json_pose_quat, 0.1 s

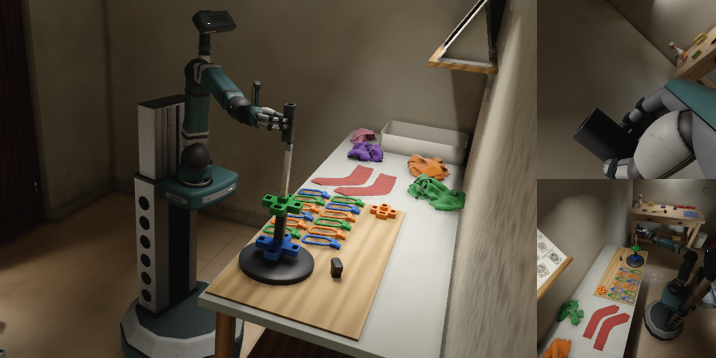R 611 -234 1331, 98 19 5, 19 -98 1, 28, tips 14 25 124, 20 68 125, 4 68 126. Base. Camera 1333 -1405 1727, -51 77 -39, 82 57 7
{"arm": {"position": [0.611, -0.234, 1.331], "rotation": [0.065, -0.686, -0.068, -0.721], "gripper": 0.028, "thumb": [0.014, 0.025, 0.124], "index": [0.020, 0.068, 0.125], "middle": [0.004, 0.068, 0.126]}, "base": [0.000, 0.000, 0.000]}

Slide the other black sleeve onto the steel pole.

{"arm": {"position": [0.620, -0.234, 1.327], "rotation": [0.067, -0.689, -0.073, -0.718], "gripper": 0.014, "thumb": [0.015, 0.049, 0.116], "index": [0.020, 0.052, 0.120], "middle": [0.004, 0.058, 0.121]}}
